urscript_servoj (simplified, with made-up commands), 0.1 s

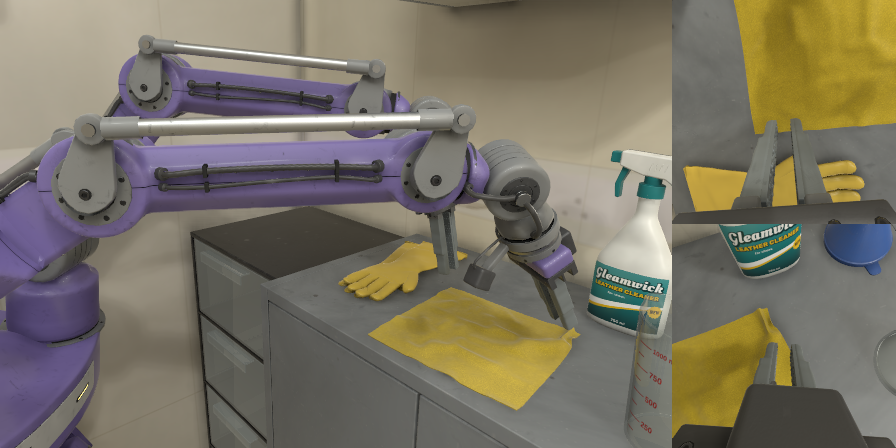R joints -10 49 80 14 51 -16, 752 10 968, 48 30 -83, 37 -92 -12, 14. L joints -1 32 87 0 71 137, 626 166 972, 19 0 -98, -68 -72 -13, 14. Torso joints 276. Camera 485 -587 1278, -6 95 -30, 100 6 1
right: servoj([-0.1733, 0.8596, 1.4030, 0.2477, 0.8857, -0.2874])
right: rq_move(211)
left: servoj([-0.0180, 0.5569, 1.5166, -0.0068, 1.2306, 2.3906])
left: rq_move(211)
set_torso([0.276])

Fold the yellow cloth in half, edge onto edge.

right: servoj([-0.1812, 0.8388, 1.3724, 0.1163, 0.9580, 0.0150])
left: servoj([-0.0517, 0.4866, 1.5614, -0.0009, 1.2513, 2.4326])
